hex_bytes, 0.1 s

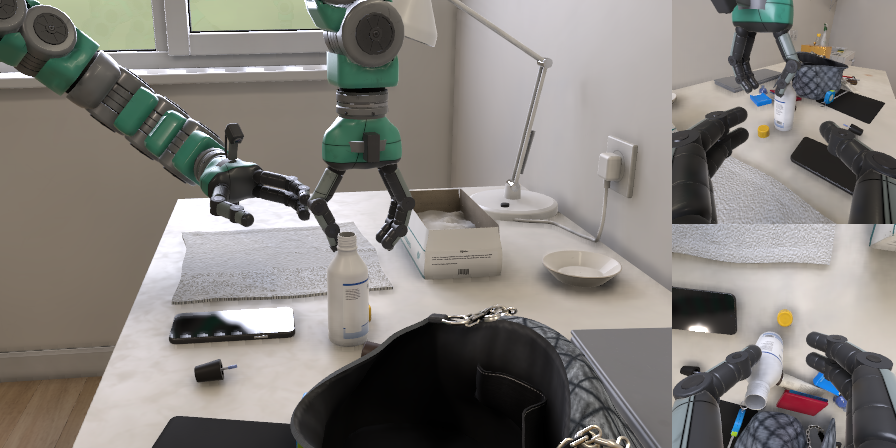R 27 275 811, -1 100 0, 97 1 26, 44, tips 0 -31 145, 12 30 147, -12 30 147. L -87 268 898, 60 18 -78, -80 0 -61, 72, tips 0 45 146, 12 -44 147, -12 -44 147. Camera 390, 0 30 95, 100 2 0

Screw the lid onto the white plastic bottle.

82C82189180980883DA5C8008008008008008008008008008008008008008008006D0800800800800800800800800800
